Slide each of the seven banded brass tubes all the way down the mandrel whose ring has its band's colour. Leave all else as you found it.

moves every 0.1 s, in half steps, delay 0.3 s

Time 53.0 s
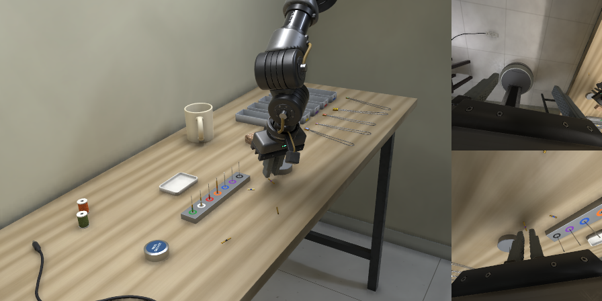C525 R518633500484593534410500457012e543528520 L605549395500600500421500561110e664448391

R502506499500498500500
R504514499
R504516499
R502512499
R500508500
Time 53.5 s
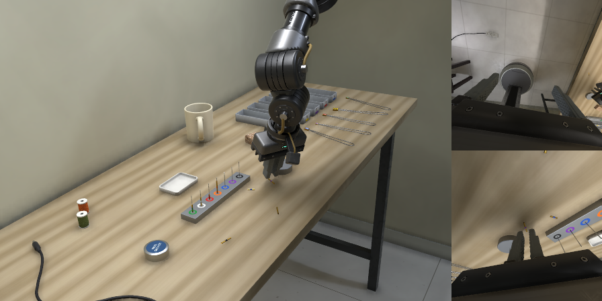C525 R518633500484593534410500456012e544529520 L605549395500600500421500561110e664448391

R500506500
hold
hold
hold
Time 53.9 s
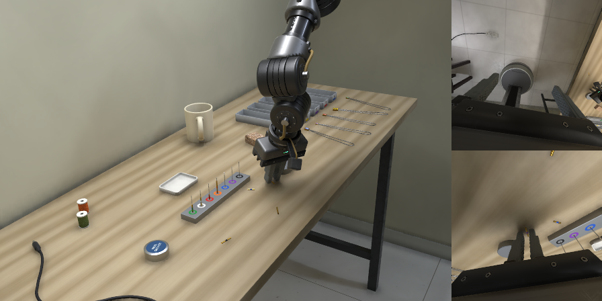C525 R519636500484593534410500456012e544531519 L605549395500600500421500561110e664448391

R500502500500500500494
hold
hold
hold
hold
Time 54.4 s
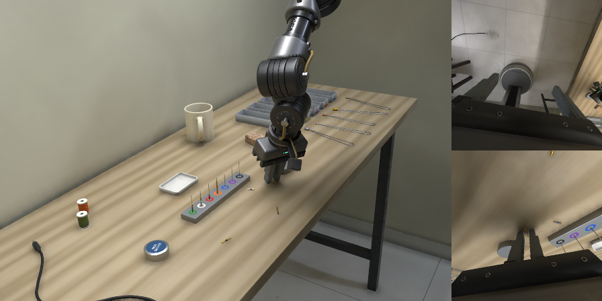C525 R519636500483593534410500456012e544531519 L605549395500600500421500561110e664448391

hold
R500484500499500502497
R500462500499504504500
R496428501499518512500
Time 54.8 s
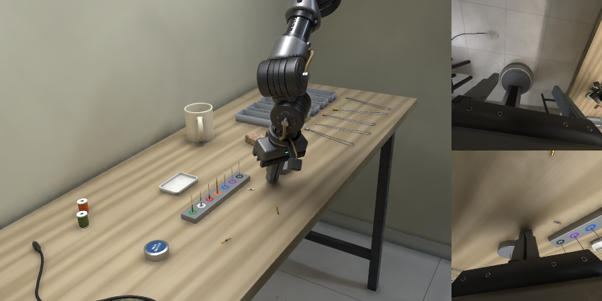C525 R519636500483593534410500456003e544531519 L605549395500600500421500561110e664448391

R496406499497532524500e483444516
R494418500493548538500e482442497
R490444499490564549500e486454471
R485474496486570556500e489468451
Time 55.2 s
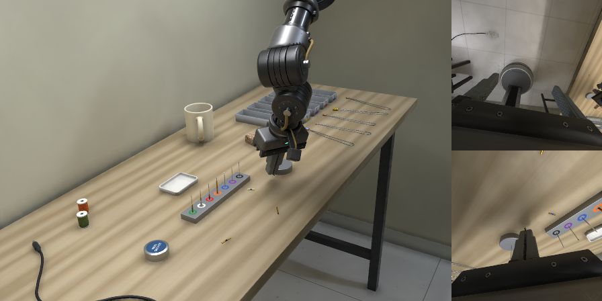C525 R518628499481592534408495461002e543526522 L605549395500600500421500561110e664448391

R479494494481570559500e495482432
R474502495475570564500e500498434
R471504494471568564500e507520446
R469506491469564566500e512528445
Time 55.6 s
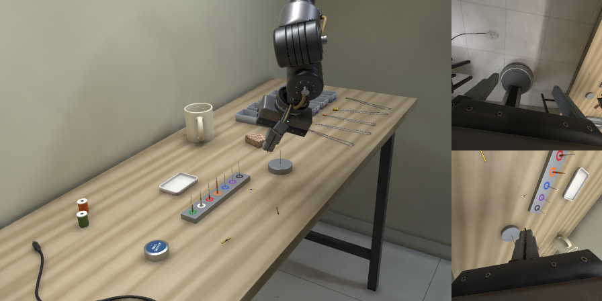C525 R516615499466586539408461505002e539516517 L605549395500600500421500561110e664448391

R467506491464562569500e516536444
R463504489459558569500e517538455
R463506489457554569500
R466506488453550570500
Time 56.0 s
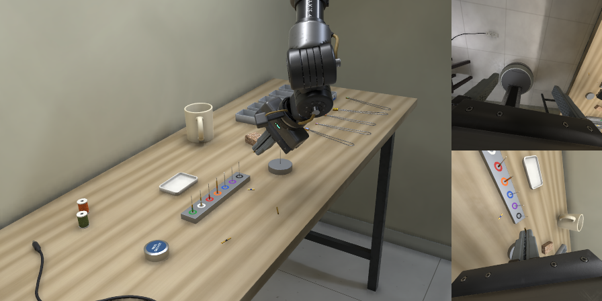C525 R510616498449573545451432555002e540518504 L605549395500600500421500561110e663448391

R471506492450546571500
R475504493451540567500
R479502492455532562500e530546469
R485500496463524548500e524532474
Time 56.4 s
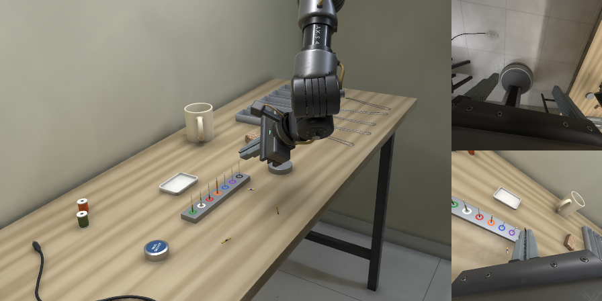C525 R502617495434557549515446583002e545528495 L605549395500600500421500561110e664448391

R490500497474514532500
R496500499487508517500
R498500499496502507500
R500504500
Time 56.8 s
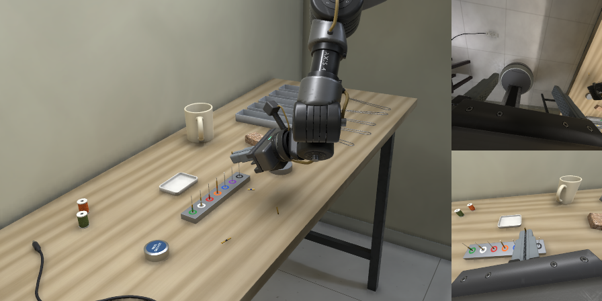C525 R497618494424540551552490585002e551537489 L605549395500600500421500561110e664448391

R502508501
hold
R501504498
hold
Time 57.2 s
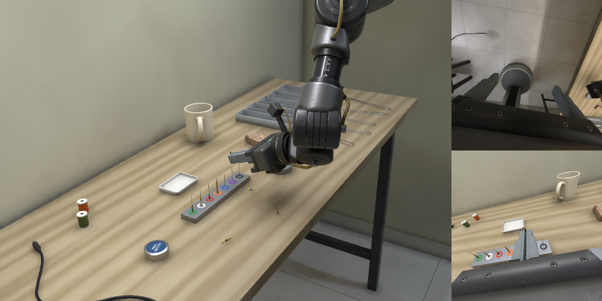C525 R496618494422537551555500584002e552539488 L605549395500600500421500561110e663448391

hold
hold
hold
hold
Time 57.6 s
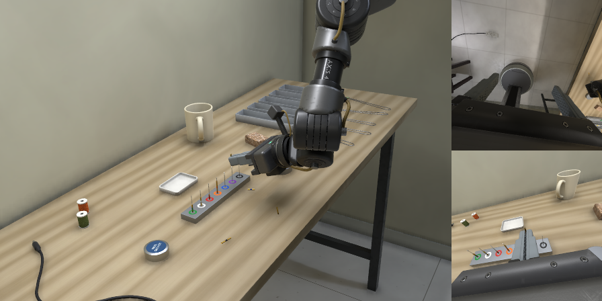C525 R496619494422537551555500584002e553540487 L605549395500600500421500561110e663448391

R502502501
R501504502
R499504502
R500504500
R501504498
R500504500
R500504500
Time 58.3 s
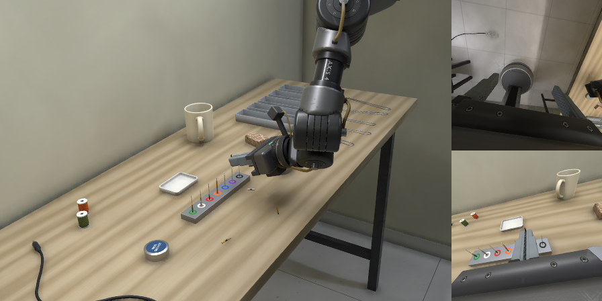C525 R496620494422537551555500584002e553541488 L605549395500600500421500561110e663448391

R502506501
hold
hold
hold
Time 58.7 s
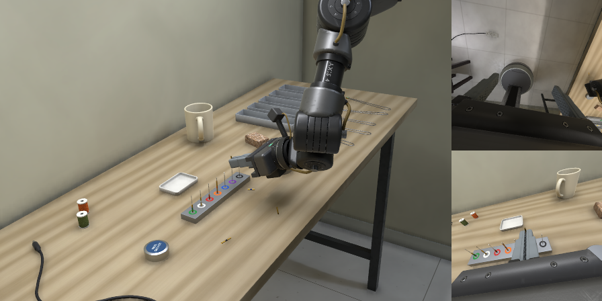C525 R496621494422537551555500584002e553541487 L605549395500600500421500561110e663448391

R500498500
hold
hold
R500498500
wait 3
R500506500
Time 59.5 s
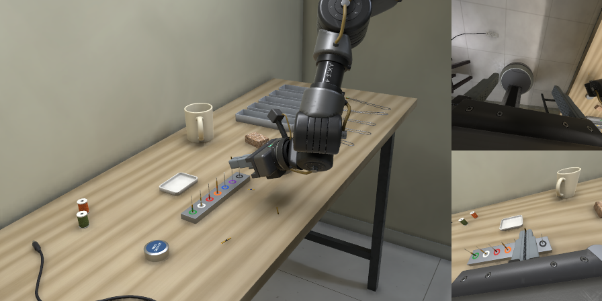C525 R496621494422537551555500584002e554541487 L605549395500600500421500561110e663448391

R500514500
R500524500
R500530500
R500530500498500499500
R500526500
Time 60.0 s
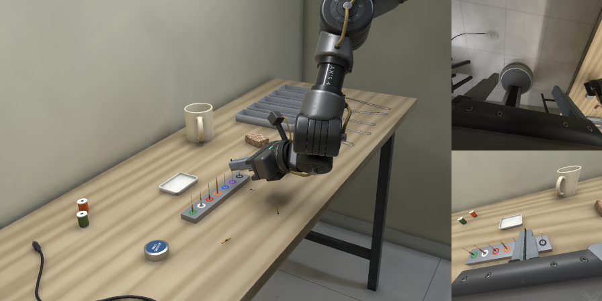C525 R496623494422537551555500584002e554543487 L605549395500600500421500561110e663448391

R502518499
R502510499
hold
R500502500
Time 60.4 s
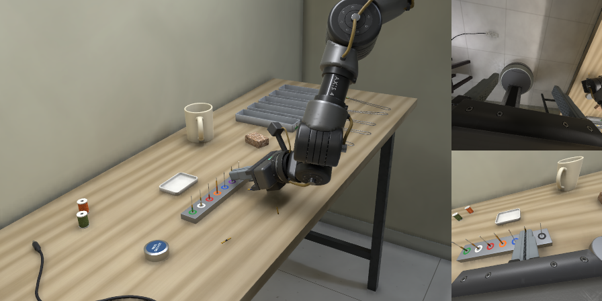C525 R496630494423537551555500583002e558547485 L605549395500600500421500561110e663448391

hold
hold
R502498501500500500510
hold
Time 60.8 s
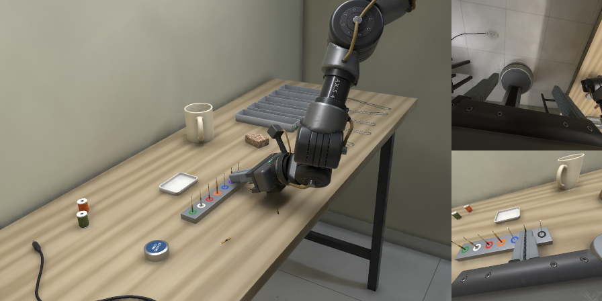C525 R496631494423537551555500584002e559548485 L605549395500600500421500561110e663448391

hold
hold
hold
R503490497
R508476494
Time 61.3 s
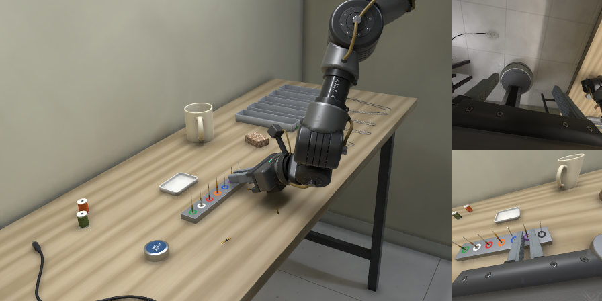C525 R496630494423538551555500584012e559548485 L605549395500600500421500561110e663448391

R514458487494502500500
R517444478485504502500e465450505
R513450468464510502500e461442514
R506464458443518502500
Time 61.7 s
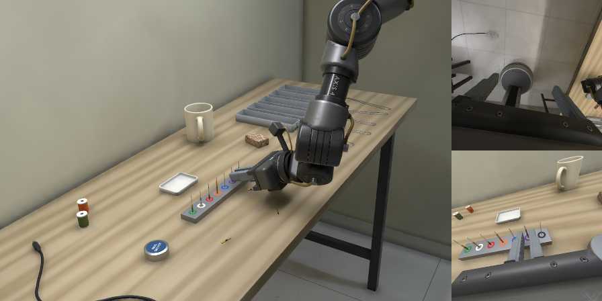C525 R497628493423538551555500584012e557546485 L605549395500600500421500561110e663448391

R499480446425528501500
R492492433413536498500
R490494420410542495500
R488494411413544492500
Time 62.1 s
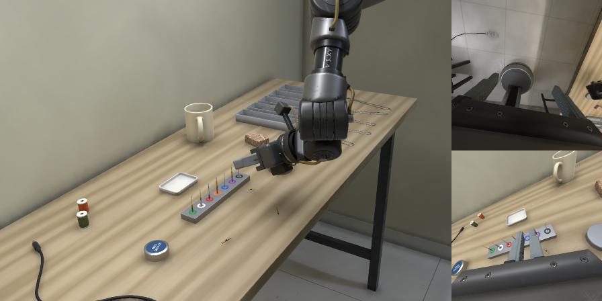C525 R500618486425549545560522576012e549534490 L605549394500600500421500561110e664448391

R488492405415548486500
R486492404418552482500
R486500411421556477500e497496518
R485514421423560472500e501508511
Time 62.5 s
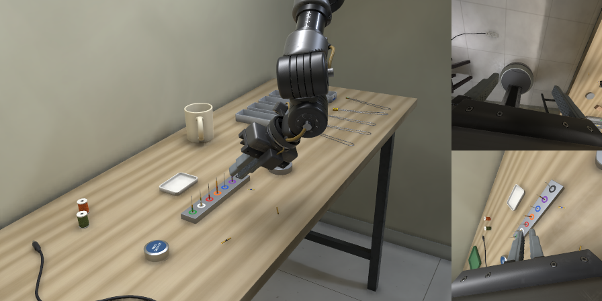C525 R498617470438574525578556528012e543526501 L605549395500600500421500561110e664448391

R488532434428560467500
R490548449437556467500
R492556464452542472500
R495558476467530478500
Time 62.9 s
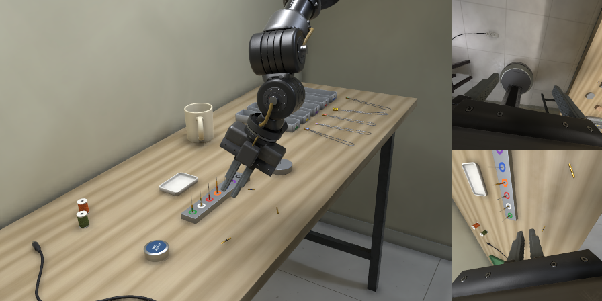C525 R495617451456590499583540461012e542525504 L605549395500600500421500561110e664448391

R498544487482516489500
R499528496
R500512500498502499500
R500506500
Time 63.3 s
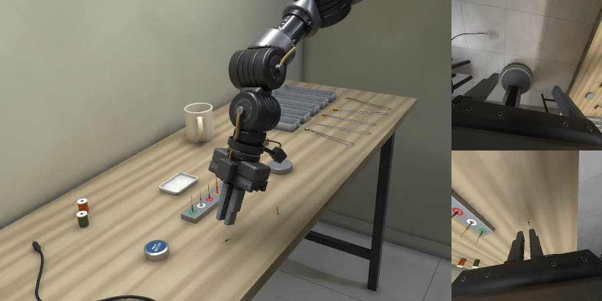C525 R493628443471593477568503427012e546534501 L605549395500600500421500561110e664448391

hold
hold
hold
R502506499500498500500
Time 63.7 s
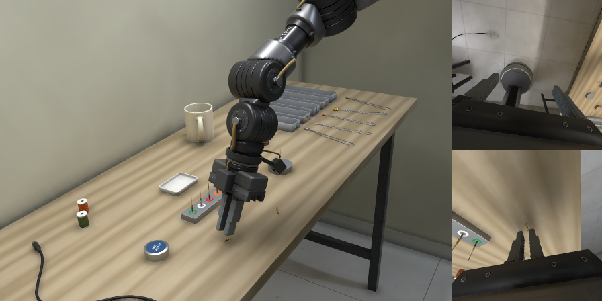C525 R492632442472593475566500425012e548537499 L605549395500600500421500561110e664448391

R503512497
R501514498500498500500
R501514498
R502510501
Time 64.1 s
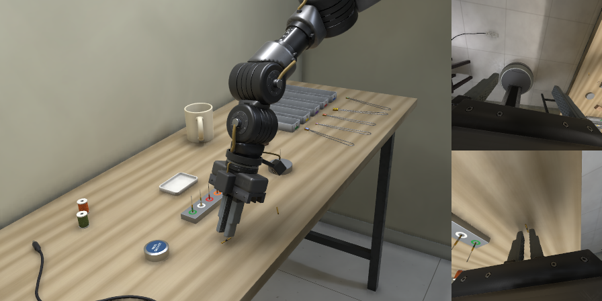C525 R493634442473593475567499426012e548537499 L605549395500600500421500561110e664448391

R502506501
hold
hold
hold
